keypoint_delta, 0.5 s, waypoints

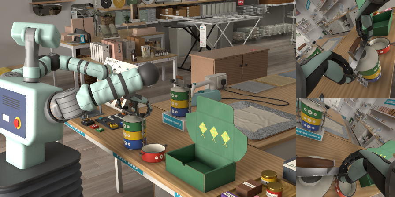R -50 626 1822, 0 98 21, 100 0 0, 31, tips 13 17 104, 18 61 105, 3 61 105. L -133 628 1939, 1 98 -21, -100 -1 -8, 31, tips 13 -18 105, 18 -61 105, 3 -61 106. Base. Camera 812, -1 29 96, 100 4 0

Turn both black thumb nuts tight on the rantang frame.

R524501509482499437430500515t500502500i500499500m500500500 L480498483570500491513500565t499498500i500500500m500502500 B500500501
